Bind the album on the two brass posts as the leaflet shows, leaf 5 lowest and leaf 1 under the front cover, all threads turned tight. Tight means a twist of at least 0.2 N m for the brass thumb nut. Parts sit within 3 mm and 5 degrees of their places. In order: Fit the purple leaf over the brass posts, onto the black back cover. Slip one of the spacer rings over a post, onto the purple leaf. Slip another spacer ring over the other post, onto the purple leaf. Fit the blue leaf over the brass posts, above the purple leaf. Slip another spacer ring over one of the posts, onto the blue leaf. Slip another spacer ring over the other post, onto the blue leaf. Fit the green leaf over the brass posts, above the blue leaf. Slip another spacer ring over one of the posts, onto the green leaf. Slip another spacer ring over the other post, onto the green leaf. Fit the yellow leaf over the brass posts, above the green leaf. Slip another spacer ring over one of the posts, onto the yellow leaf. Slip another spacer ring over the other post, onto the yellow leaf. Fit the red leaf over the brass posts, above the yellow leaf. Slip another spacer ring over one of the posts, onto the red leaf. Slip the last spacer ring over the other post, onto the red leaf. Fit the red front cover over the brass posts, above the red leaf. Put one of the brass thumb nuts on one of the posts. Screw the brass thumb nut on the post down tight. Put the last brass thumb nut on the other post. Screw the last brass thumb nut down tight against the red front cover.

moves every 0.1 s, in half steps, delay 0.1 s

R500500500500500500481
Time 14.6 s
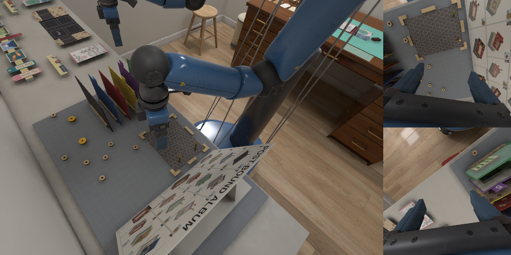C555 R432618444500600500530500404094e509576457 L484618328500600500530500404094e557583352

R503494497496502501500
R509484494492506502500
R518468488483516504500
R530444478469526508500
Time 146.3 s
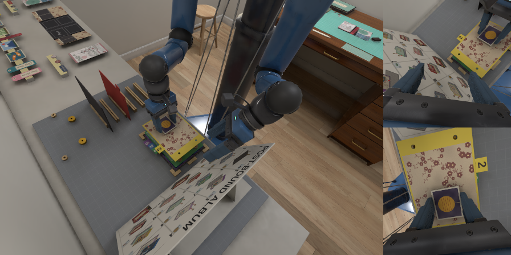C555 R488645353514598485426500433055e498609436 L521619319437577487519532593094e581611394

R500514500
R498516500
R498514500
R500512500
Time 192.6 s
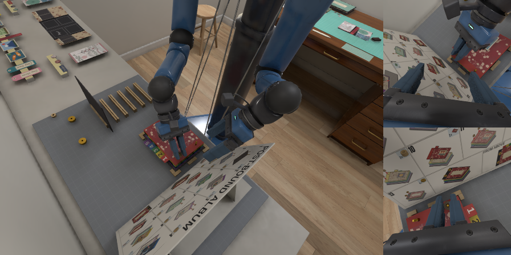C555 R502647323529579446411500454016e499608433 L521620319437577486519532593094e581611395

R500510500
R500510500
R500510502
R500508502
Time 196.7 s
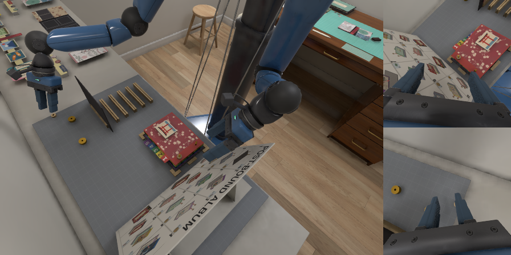C555 R375650368486586451404500528034e454593434 L521620319437577486519532593094e581611395

R490508502500502502500
hold
hold
hold
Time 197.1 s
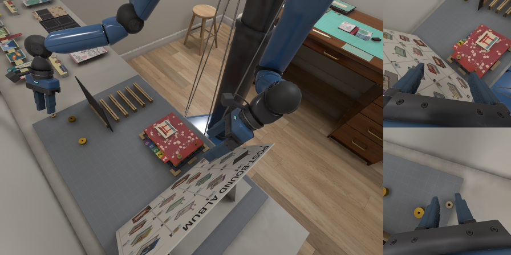C555 R372652370484587452405500531034e452591434 L521620319437576486519532593094e581611395

hold
R500506500
R500512500
R500522500
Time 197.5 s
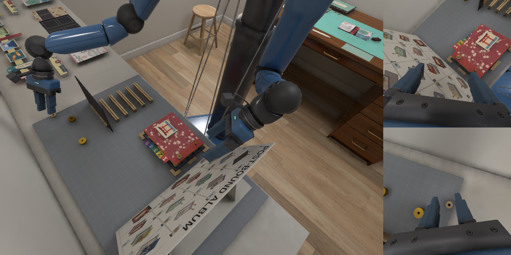C555 R372654370484587453405499531034e452591434 L521620319437577486519532593094e581611395

R500532502
R500534502
R500528500
R500516500500500498500
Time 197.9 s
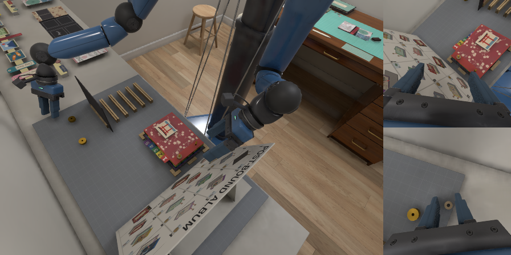C555 R372660370484587452405499531034e450590433 L521620319437577486519532593094e581611395

R502508501
hold
hold
R500500500502500500474
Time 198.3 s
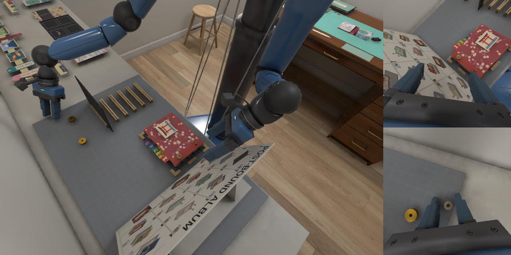C555 R372662370485587452405500531034e449589433 L521620319437576486519532593094e581611395

hold
hold
hold
hold
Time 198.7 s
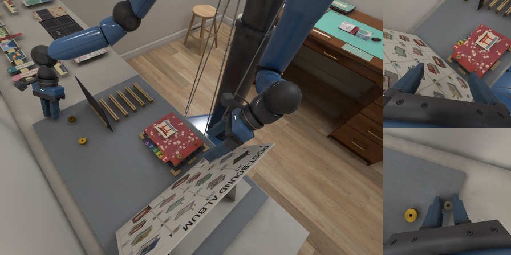C555 R372662370485587453405500531018e449588432 L521620319437576486519532593094e581611395

hold
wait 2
R500494500
R502486500498498500500
R504470499499498502500
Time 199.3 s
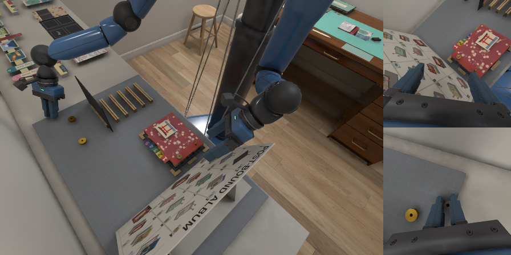C555 R372661370485587453405500531017e449589432 L521620319437577486519532593094e581611395

R512456499500498502500
R534446494500494500500
R555442489500490500500
R574442484500488500500
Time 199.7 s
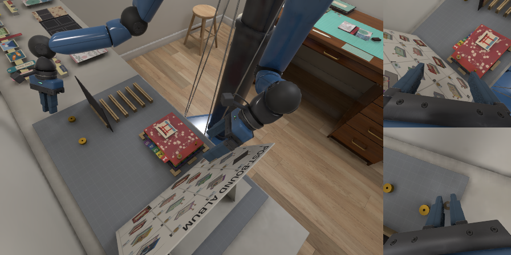C555 R377651369486587452404499527017e454593434 L521620319437577486519532593094e581611395

R586442481500486498500
R592444480500486498500
R592444482500484500500
R592444482500484500500
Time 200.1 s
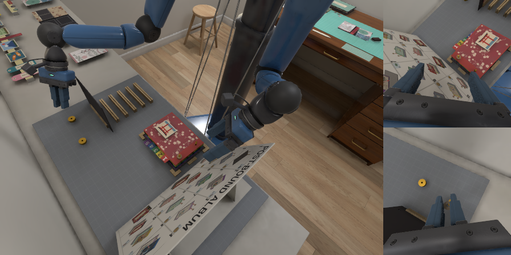C555 R396638365490587451402499518017e466601436 L521620319437577486519532593094e581611395

R592444480500484498500
R594444479500484498500
R594444481501484498500
R592444482501484498500
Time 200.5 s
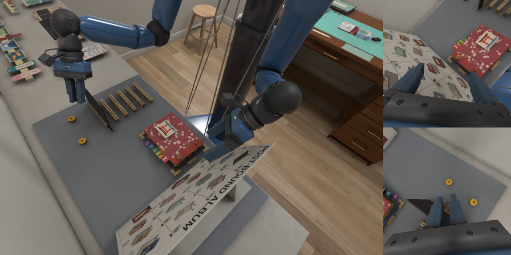C555 R419624360497587450400499504017e476605437 L521620319437577486519532593094e581611395

R592446480500484498500
R594448479500484498500
R594454479500484498500
R594476479500484500500
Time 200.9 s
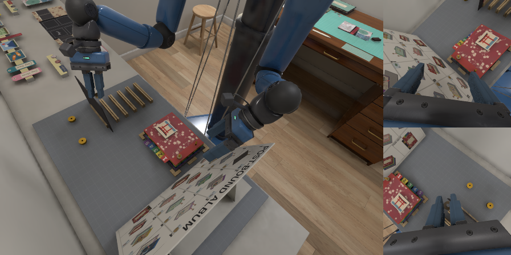C555 R437614356502587450400499494017e480606435 L521620319437577486519532593094e581611395

R596500481500486500500
R596522481500486498500
R596538481500484498500
R594546481500484500500
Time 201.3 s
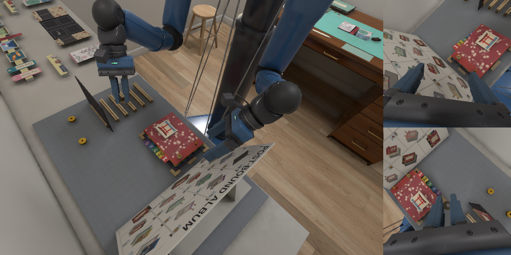C555 R458615352508587451401499483017e488608436 L521620319437577486519532593094e581611395

R594548481500484500500
R596548481500486498500
R597548483500486498500
R597546483500484500500
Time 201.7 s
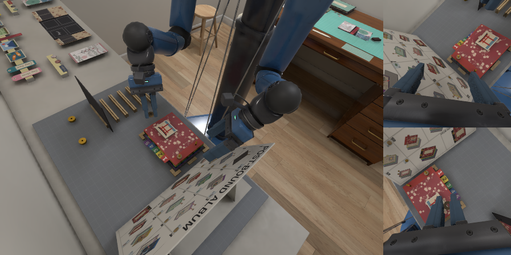C555 R482627347514587453404500471017e498611443 L521620319437577486519532593094e581611395

R594546481500484500500
R594546481500486498500
R595546483500486498500
R587542485500486500500
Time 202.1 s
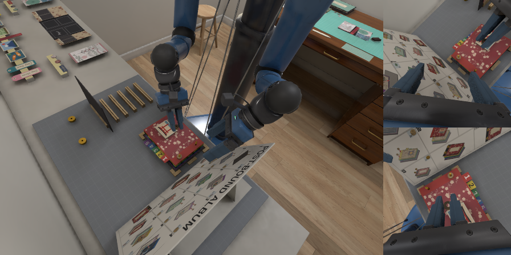C555 R503638343520587455408500460017e502611445 L521620319437577486519532593094e581611395

R575536486500488500500
R551524490500492498500
R527514493
R510504498
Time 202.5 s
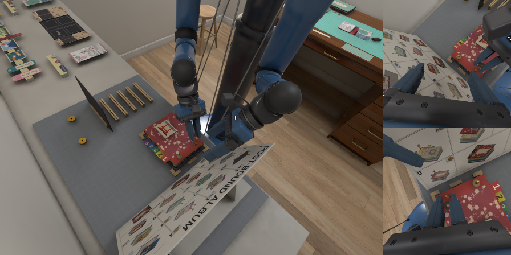C555 R515644340523587456411500454017e504611444 L521620319437576486519532593094e581611395

R502500500
hold
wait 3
R501500498
R502498493
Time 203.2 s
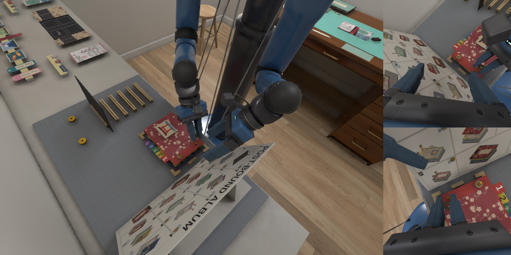C555 R516644340523587456411500454017e504611444 L521620319437576486519532593094e581611395

R502498491
R504500491
R504500491
R504500491
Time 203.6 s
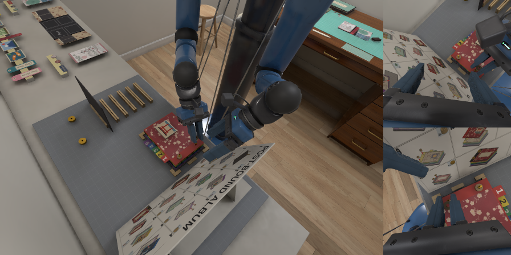C555 R516644338523587456411500454017e504611442 L521620319437577486519532593094e581611395

R504502491
R502506493
R500508498
R500510500
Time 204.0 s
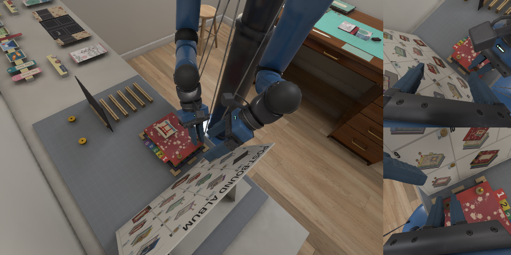C555 R517645336523587456411500454017e504610440 L521620319437577486519532593094e581611395

R500510502
R500510502
R500510500
R500510500
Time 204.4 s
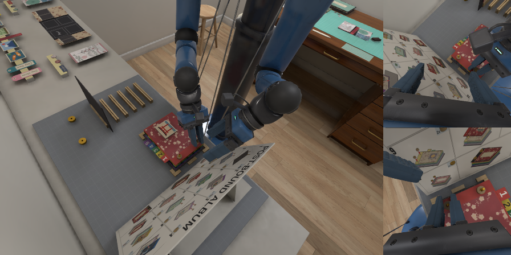C555 R517648336523587456411500454017e504610441 L521620319437577486519532593094e581611395

R500510500
R500510500
R500510500
R500506500
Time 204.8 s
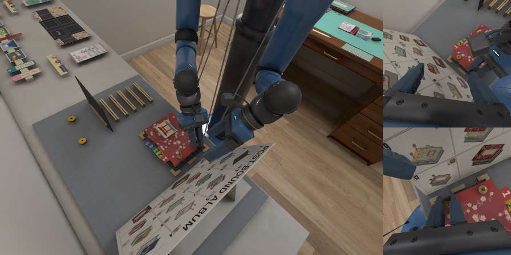C555 R517650336523587456411500454016e504610441 L521620319437577486519532593094e581611395

R500502500500498500512
hold
R500500500
hold
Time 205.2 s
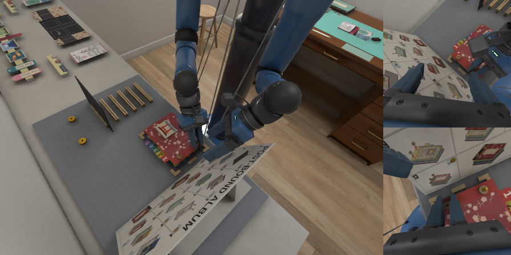C555 R517651336523587456412500453016e504610441 L521620319437577486519532593094e581611395

hold
hold
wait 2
R500492500
R498482500
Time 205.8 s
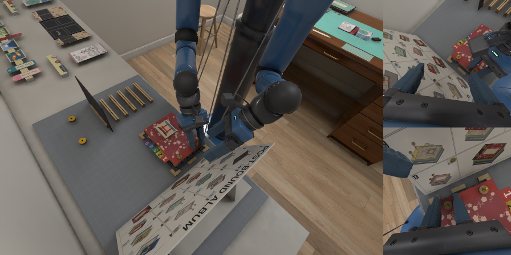C555 R517651336523587456412500453028e504610441 L521620319437577486519532593094e581611395

R492464502498500500500
R480450503496496499497
R458448504489490497500
R436452507484486494500
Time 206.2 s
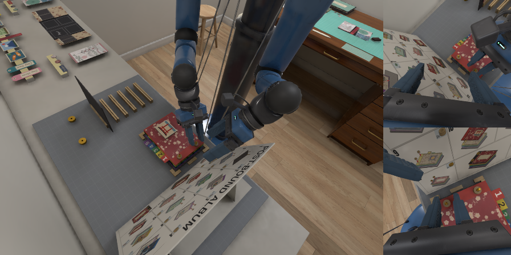C555 R515643337524586455412500452028e503610441 L521620319437576486519532593094e581611395

R416460510480482493500
R406466512478480493500
R402468513478480493500
R404466511478478493500
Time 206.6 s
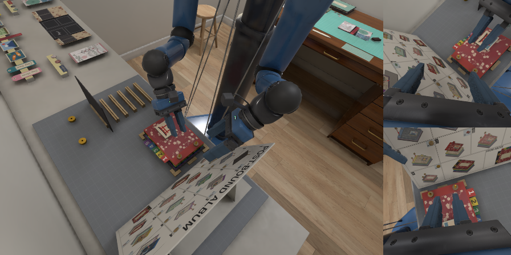C555 R497634339535577447419496441025e499611444 L521620319437576486519532593094e581611395

R404466511476478494500
R402468511476478494500
R402468513478480493500
R404466513478480493500
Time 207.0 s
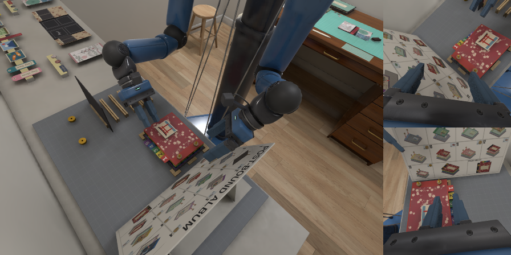C555 R473625342550563440431487429025e488608439 L521620319437576486519532593094e581611395

R404466513478478493500
R405466515478478493500
R413468513478480493500
R425474512482484494500
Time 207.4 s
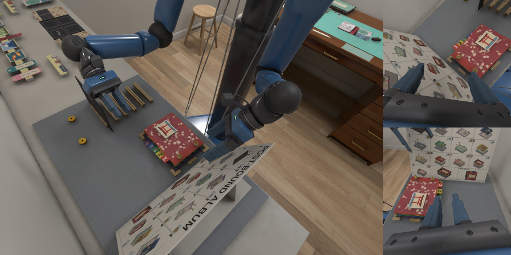C555 R451618346563549439442477422025e472602433 L521620319437576486519532593094e581611395

R449482508489490497500
R472490505494494499500
R490494502
R498498500500500500500
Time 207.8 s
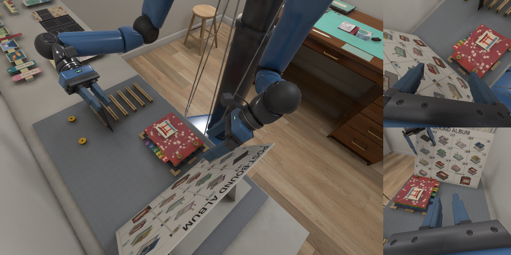C555 R442615348569542441447472420025e465598430 L521620319437577486519532593094e581611395

hold
hold
B500499500
B500493500
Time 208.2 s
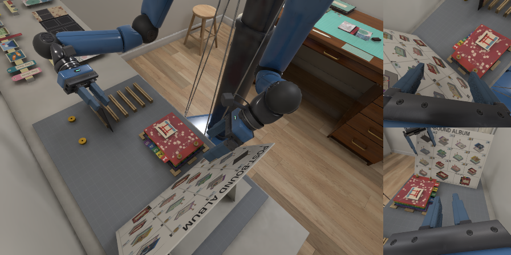C555 R441614348569542441447472420025e464598430 L521620319437577486519532593094e581611395

B500481501
L499498502 B500467501
B501456501
B501451501
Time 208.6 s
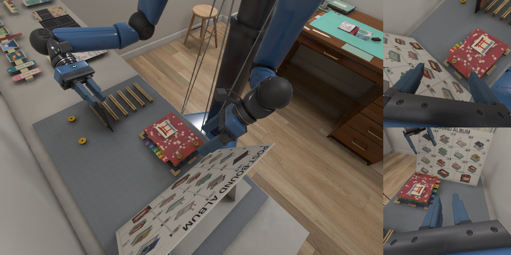C555 R436614354569543441448472419025e459598436 L515620326437576487519532593094e576611400

B501450501
B500453501
B500461501
B500472501
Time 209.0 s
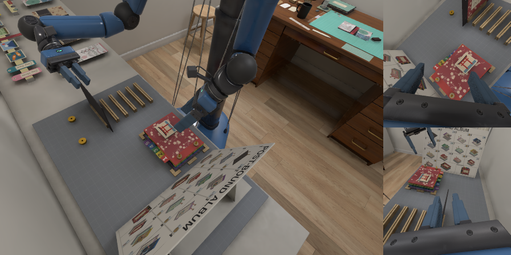C555 R418614373569542441448472419025e441598455 L498619345437577486518532593094e558611420

B500485501
hold
hold
R500500500502502500500 L511502487 B500500500
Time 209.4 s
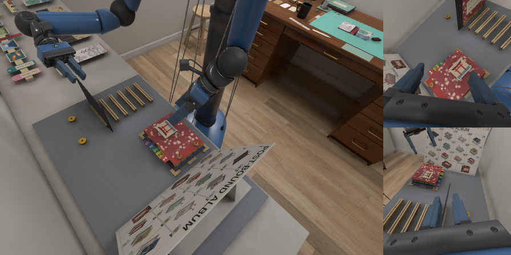C555 R416614375569542441448472419025e439598458 L496619348437577486518532593094e555611423

R489498513503504497500 L520500479
R468498537504506491500 L533498465
R455500552505510488500 L549498447
R452508557509514486500 L565500427
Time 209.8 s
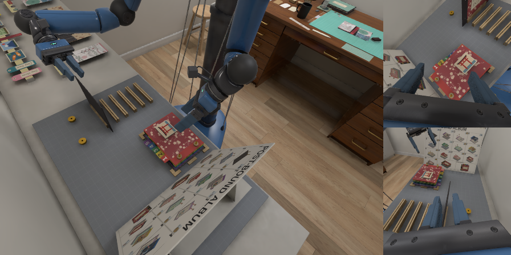C555 R412614380568541439444477421025e438598459 L502620341437576486518532593094e553612419

R455522552510516483500 L574504416
R463542542510516483500 L573504421500502500500
R469558534509514486500 L562502432
R474566529509514486500 L543500455
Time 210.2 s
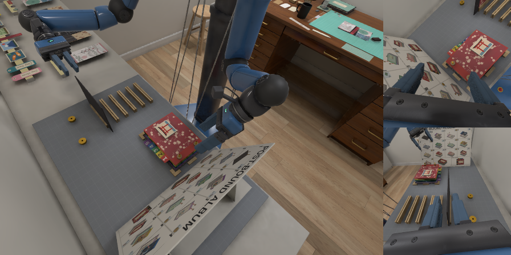C555 R402621391566537434432490427025e435598466 L517620323436576487519532593094e551612404

R478562522509512487500 L522498478
R487544515506508492500 L506498492
R492524508503506495500
R497510503 L502500500
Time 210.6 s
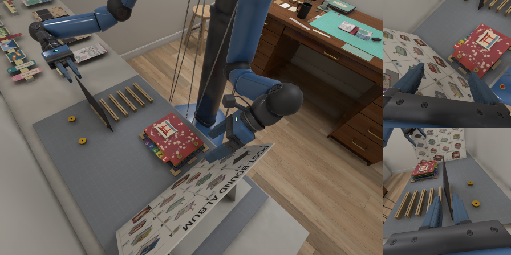C555 R398633395564534431426500432025e433598468 L521620318437576487519532593094e552612397

hold
R502500500
hold
hold
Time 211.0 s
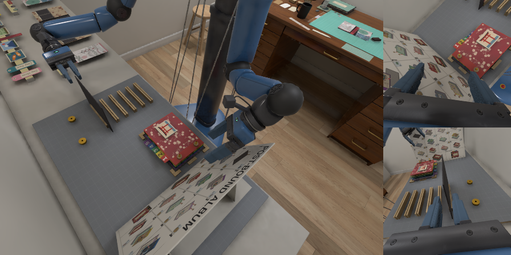C555 R398634395563534430426500433025e433598468 L522620318437576487519532593094e552612397

hold
hold
L498500500
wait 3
R503500497
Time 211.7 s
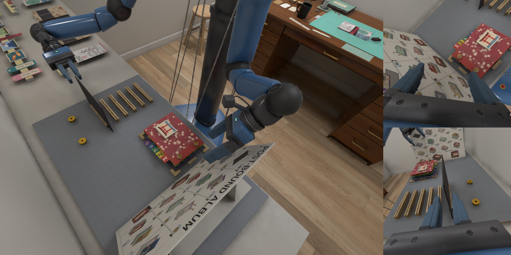C555 R398634396563534430426500433025e433598468 L521620318437576487519532593094e552612397

R507502494
R513508487
R520512479
R523514476
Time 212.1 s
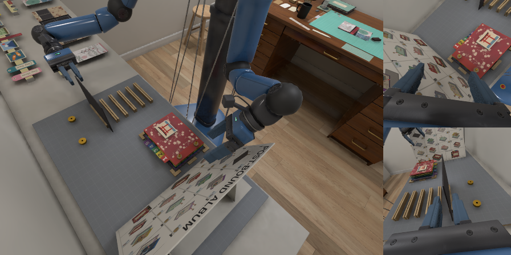C555 R400635393563534431426500433025e434598468 L521620319437576487519532593094e552612397

R521512476500500502500
R515508484
R508504492
hold
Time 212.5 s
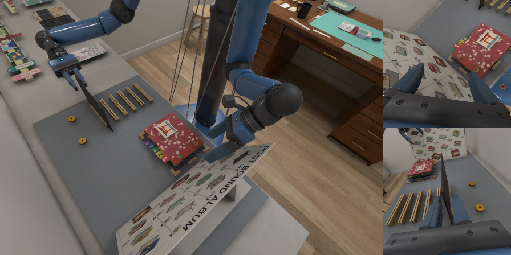C555 R404637389563535431426500433025e436599466 L521620318437576487519532593094e552612397

hold
R500500500500500500475
hold
hold
hold
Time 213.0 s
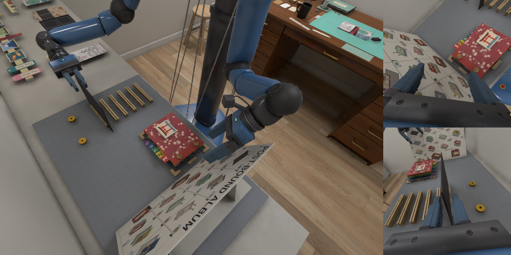C555 R404638389563535431426500433017e436599466 L521620319437576487519532593094e552612397

hold
hold
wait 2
R500494500
R500488500
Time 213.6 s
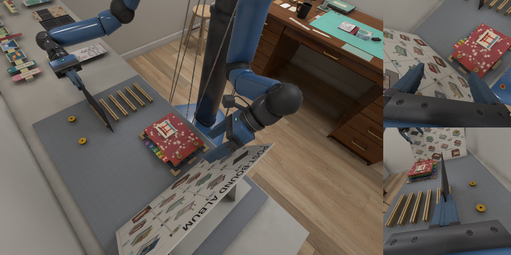C555 R404637389563535431426500433002e436599466 L521620319437576487519532593094e552612397

R500476500
R501462498
R508454492
R515452484
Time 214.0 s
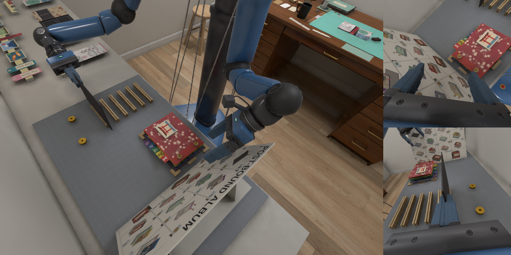C555 R405631388563536431426500433002e438600466 L521620319437576487519532593094e552612397

R525452475500500498500
R536458469504500493500
R554474466515500484500
R570488467524502474500
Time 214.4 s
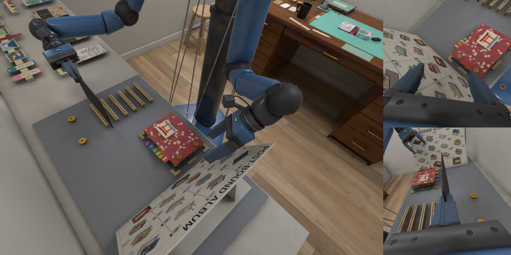C555 R410622383563535431426503433002e441601465 L521620319437576487519532593094e552612397

R585504469536504462500
R596516471545504454500
R600520470550504451500
R600522470552504450500
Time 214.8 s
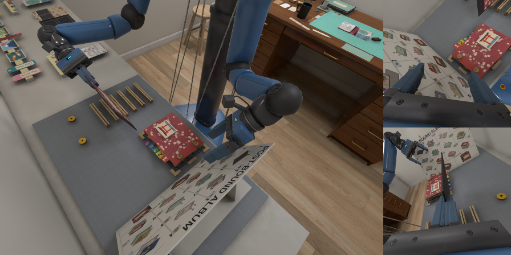C555 R431623375573534441432546442002e449604462 L521620318437576487519532593094e552612397

R600524470551504448500
R598526470551504448500
R593534469552504450500
R588540471550504451500
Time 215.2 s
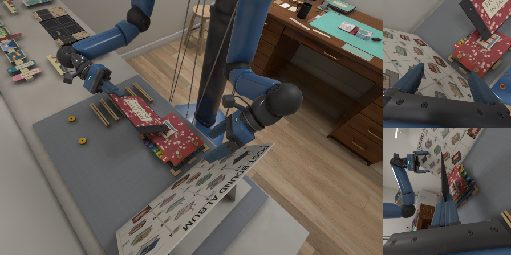C555 R453630368583524450458586471002e454604458 L521620318437576487519532593094e552612397

R578542475546504454500
R565542478540504462500
R544530485529504475500
R523516492515502486500
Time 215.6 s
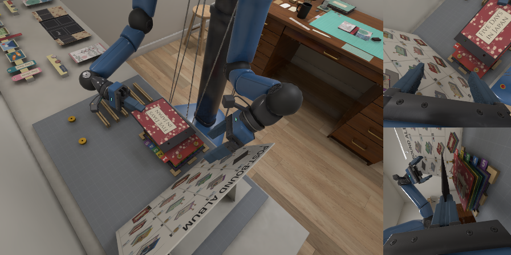C555 R469639362588512454488599503002e457602452 L521620318437576487519532593094e552612397

R510506498506500492500
R502500500501500498500
hold
hold
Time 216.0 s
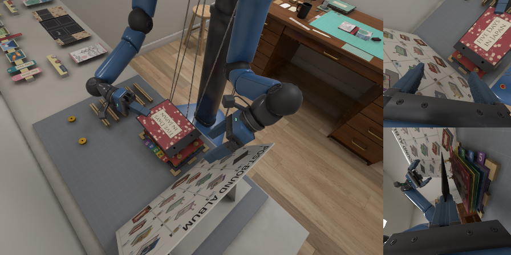C555 R471640361588510454493599508002e456602451 L521620318437576487519532593094e552612397

R501500498
R507500494
R513500487
R521502483
